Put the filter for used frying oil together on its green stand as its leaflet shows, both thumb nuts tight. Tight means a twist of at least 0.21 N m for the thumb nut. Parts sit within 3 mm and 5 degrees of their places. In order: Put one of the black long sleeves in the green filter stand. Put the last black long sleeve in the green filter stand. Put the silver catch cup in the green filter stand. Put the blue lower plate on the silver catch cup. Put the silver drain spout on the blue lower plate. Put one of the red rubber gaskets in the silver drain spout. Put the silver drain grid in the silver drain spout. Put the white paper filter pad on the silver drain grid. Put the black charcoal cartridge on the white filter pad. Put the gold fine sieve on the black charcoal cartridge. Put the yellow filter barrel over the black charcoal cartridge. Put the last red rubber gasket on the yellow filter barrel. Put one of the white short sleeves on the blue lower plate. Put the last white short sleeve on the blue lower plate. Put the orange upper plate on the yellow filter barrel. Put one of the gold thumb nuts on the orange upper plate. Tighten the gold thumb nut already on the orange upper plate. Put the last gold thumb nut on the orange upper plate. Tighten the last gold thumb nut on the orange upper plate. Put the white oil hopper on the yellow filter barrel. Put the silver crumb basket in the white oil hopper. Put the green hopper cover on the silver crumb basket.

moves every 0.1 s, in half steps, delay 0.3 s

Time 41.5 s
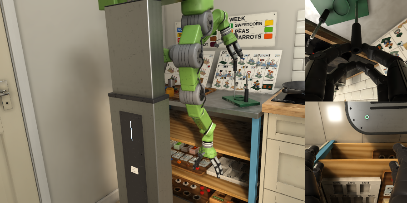C515 R568682555500600500423500564126t518426647i518574647m482574647r482426647e541560513 L622533604544590496510500600013t518514646i518485646m482494643r482506643e533521598

L497568499
L497570499
L496572500
L496570500
L496568500
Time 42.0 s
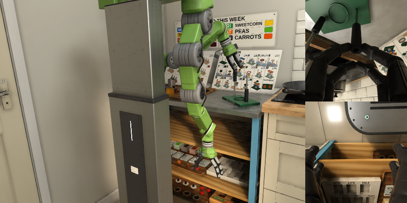C515 R568682555500600500423500564126t518426647i518574647m482574647r482426647e542559514 L622550604543590496510500600013t518514646i518485646m482494643r482506643e529530597

L496564500
L496554500
L496538500
L496518500
hold
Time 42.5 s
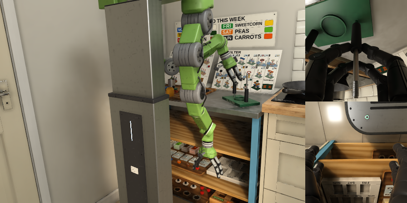C515 R568682555500600500423500564126t518426647i518574647m482574647r482426647e542559514 L622566604543590496510500600013t518514646i518485646m482494643r482506643e524539597

hold
Lt500488495i500515494
Lt500491496i500511496m500507497r500493497
Lt500497499i500504499m500502499r500498499
Lt500501500i500499500m500499500r500501500
Lt500502500m500499500r500501500
Lt500502500i500499500m500498500r500502500
Lt500502500i500498500m500498500r500502500
Lt500505500i500495500m500492501r500508501
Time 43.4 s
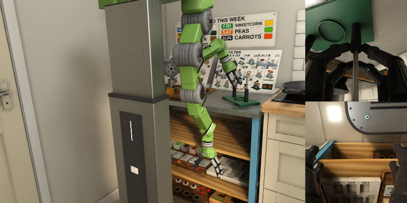C515 R568682555500600500423500564126t518426647i518574647m482574647r482426647e542559514 L622572604543590496509500600016t518515646i518483647m482493644r482507644e523541597

Li500494500m500489502r500510502
Li500497500m500490502r500510502
Lm500493502r500507502
L497494499m500496501r500505501
L497474499m500497501
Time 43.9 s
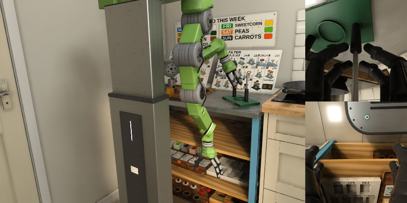C515 R568682555500600500423500564126t518426647i518574647m482574647r482426647e542559514 L622572604543590496509500600025t518520646i518479647m482486645r482514644e523541597

L497450499
L497418499
L497396499t501503500i500497500m500497500r500503500
L492386505500498500500t501509500i500492500m500491500r500509500
L481396519499496503500t500514500i500487500m500486500r500514500
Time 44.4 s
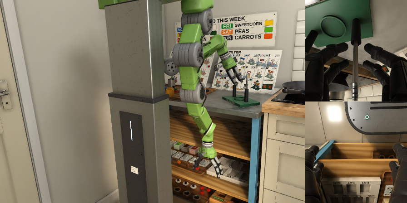C515 R568682555500600500423500564126t518426647i518574647m482574647r482426647e542559514 L622567604544590496509500600027t518521646i518478647m482479647r482521646e524539597

L458442553500488507500t500512500i500488500m500487500r500513500
L434494586500480512500m500492500r500508500
L422522600500476512500
L420524602500476512500
L421524599499474513500
